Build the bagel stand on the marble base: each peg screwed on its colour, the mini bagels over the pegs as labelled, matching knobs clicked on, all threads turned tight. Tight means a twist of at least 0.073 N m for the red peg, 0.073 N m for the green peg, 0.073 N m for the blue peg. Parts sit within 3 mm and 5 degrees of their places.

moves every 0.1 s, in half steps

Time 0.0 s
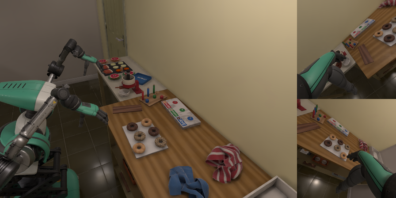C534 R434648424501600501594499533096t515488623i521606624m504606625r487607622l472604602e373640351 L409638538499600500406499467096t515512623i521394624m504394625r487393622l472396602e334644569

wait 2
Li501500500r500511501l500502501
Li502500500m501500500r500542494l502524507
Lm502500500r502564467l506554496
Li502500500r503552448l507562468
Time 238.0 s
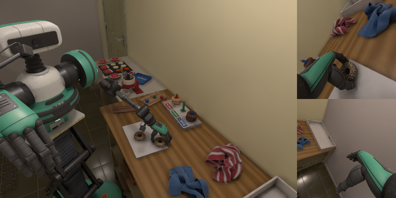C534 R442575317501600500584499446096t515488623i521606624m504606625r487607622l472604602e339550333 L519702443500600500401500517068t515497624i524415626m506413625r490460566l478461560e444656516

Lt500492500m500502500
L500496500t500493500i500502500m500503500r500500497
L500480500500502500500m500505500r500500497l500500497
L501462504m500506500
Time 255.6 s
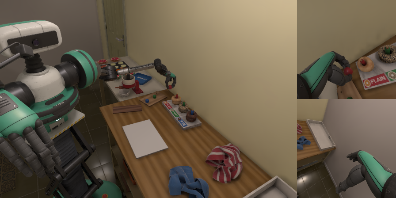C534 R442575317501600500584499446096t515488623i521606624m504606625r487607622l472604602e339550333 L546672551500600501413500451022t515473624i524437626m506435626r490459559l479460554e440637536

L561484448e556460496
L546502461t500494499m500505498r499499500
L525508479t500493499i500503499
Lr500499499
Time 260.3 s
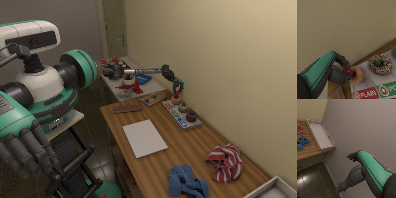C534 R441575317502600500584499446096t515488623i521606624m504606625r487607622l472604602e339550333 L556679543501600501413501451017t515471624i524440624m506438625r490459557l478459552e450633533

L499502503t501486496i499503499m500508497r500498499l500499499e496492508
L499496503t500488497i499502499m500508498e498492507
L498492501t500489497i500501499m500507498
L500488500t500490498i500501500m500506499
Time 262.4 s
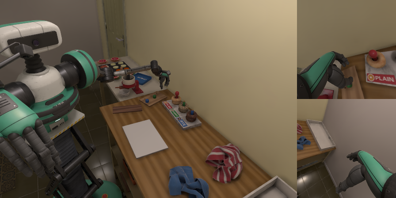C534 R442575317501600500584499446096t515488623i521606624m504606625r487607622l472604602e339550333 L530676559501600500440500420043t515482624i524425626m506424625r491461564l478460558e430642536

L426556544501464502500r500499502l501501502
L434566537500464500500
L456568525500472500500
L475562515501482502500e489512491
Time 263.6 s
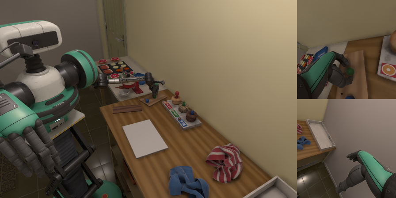C534 R442575317501600500584499446096t515488623i521606624m504606625r487607622l472604602e339550333 L516700566500600500465500406039t515480624i524427626m506425625r491460566l479461559e422650531

L500520500t500501500i500499500m500500501l500500501
L500506500l500500501
Lm500499500
hold
Lt500498501i500503500m500504500
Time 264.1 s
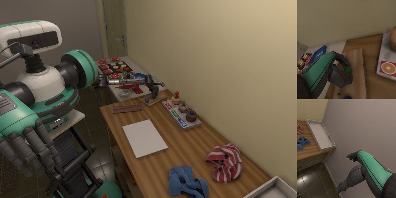C534 R442575317501600500584499446096t515488623i521606624m504606625r487607622l472604602e339550333 L516702566500600500465500406040t515480624i524426626m506425625r491460566l479461560e422651530

L500498500500498500500t500492501i500509500m500510500
L500496500t500488500i500513500m500512500
L502494499t500497499i500502499m500502499
Lt501492498i500504499m500504499r499500498l500500498
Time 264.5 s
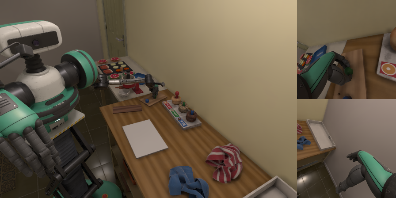C534 R442575317501600500584499446096t515488623i521606624m504606625r487607622l472604602e339550333 L516702566500600500466500406024t515473624i524434625m506434625r491460566l479461560e422651530

Lt501492498m500504498r500500497l501500497
Lm500504499r500500497
Lt500495499r500500497l501500497
L500498500t500495499i499503499m500504499r500500497
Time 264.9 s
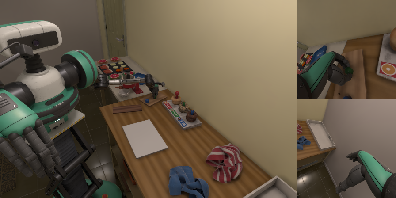C534 R442575317501600500584499446096t515488623i521606624m504606625r487607622l472604602e339550333 L516702566500600500466500406020t515471624i524436625m507435625r490460562l479461556e422651530

L500484500l500500498
L502464499t500494499r500500497l500500498
L506440494e504484513
L514422485e514480516
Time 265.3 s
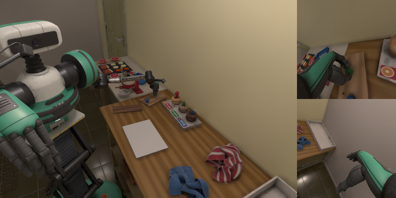C534 R442575317501600500584499446096t515488623i521606624m504606625r487607622l472604602e339550333 L517693565500600500466500406020t515471624i523436625m507435625r491460559l479461554e423649531

L530418469i500502500r499499499l500499499e532478513
L547424457
L560434444
L566446438r500499499l500499499
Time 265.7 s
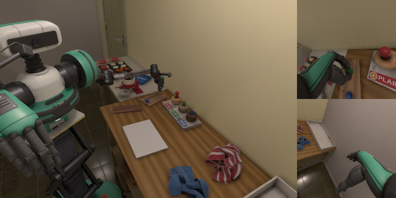C534 R442575317501600500584499446096t515488623i521606624m504606625r487607622l472604602e339550333 L527678556500600500466500406020t515471624i524436625m507435625r490459559l478460553e432645533

L571458434
L572466432e575468492
L572474430e574464488
L572478430
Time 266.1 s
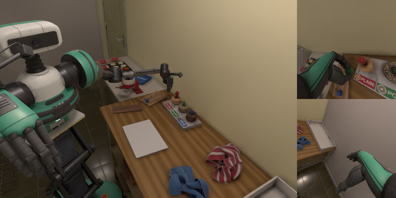C534 R442575317501600500584499446096t515488623i521606624m504606625r487607622l472604602e339550333 L542671541499600501466500406020t515471624i524436625m507435625r490459558l478459552e448639531

L574480431
L574484431
L573488429
L572494432
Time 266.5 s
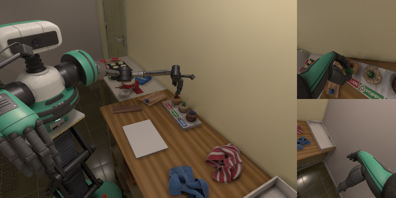C534 R442575317501600500584499446096t515488623i521606624m504606625r487607622l472604602e339550333 L557668527499600501466500406020t515471624i524436625m507435625r490459558l478459552e464633522

L561508442
L544518456
L523516475
hold
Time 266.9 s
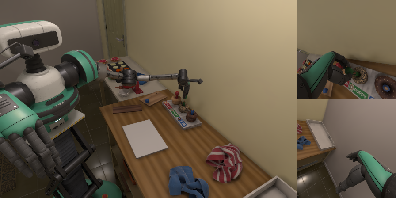C534 R442575317501600500584499446096t515488623i521606624m504606625r487607622l472604602e339550333 L565671519499600500465500406020t515471624i524436625m507435625r490459558l478459552e472633511

L500498500
hold
hold
hold
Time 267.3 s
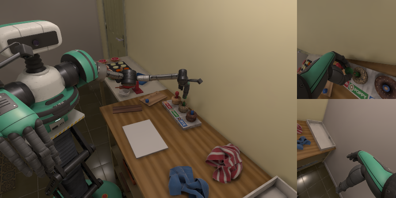C534 R442575317501600500584499446096t515488623i521606624m504606625r487607622l472604602e339550333 L565671519500600500465500406020t515471624i524436625m507435625r490459558l478459552e472633511

L500518500
L500534500
L500536500
L500528500
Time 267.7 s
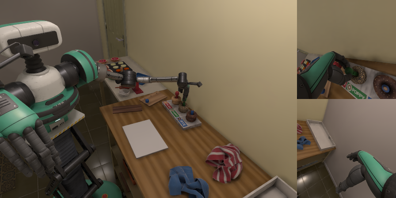C534 R442575317501600500584499446096t515488623i521606624m504606625r487607622l472604602e339550333 L565676519500600500465500406020t515471624i524436625m507435625r490459558l478459552e472635510

L498520501
L498516501
L500518500
L500514500
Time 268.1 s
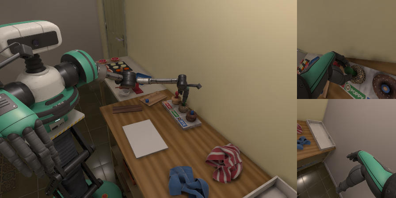C534 R442575317501600500584499446096t515488623i521606624m504606625r487607622l472604602e339550333 L565680519500600500465500406021t515472624i524435625m507436625r490459558l478459552e471636509

L500510500
Lm499502500r500499499
hold
hold
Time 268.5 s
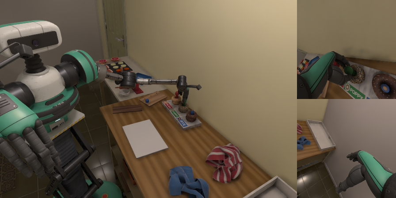C534 R442575317501600500584499446096t515488623i521606624m504606625r487607622l472604602e339550333 L565681519500600500465500406021t514472624i524435625m506437625r490458557l478459552e471636509

Lt501496499i500502499m500500499
Lt501500500i500501500m501500500r500501500
L501490502t500501500i500499500m501499500
L500484500t500501500i500498500m500498500
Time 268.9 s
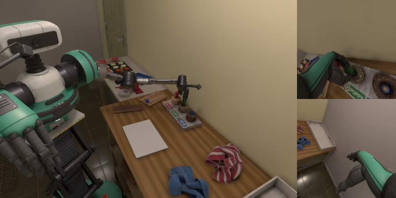C534 R442575317501600500584499446096t515488623i521606624m504606625r487607622l472604602e339550333 L565679519500600500465500406023t514474625i524435626m507436625r490459557l478459552e471636509

L500488500t500502500i500497500m500497500
Lt500503500i500497500m500496500
Lt500503500i500497500
Lm500497500r500500502l500500502
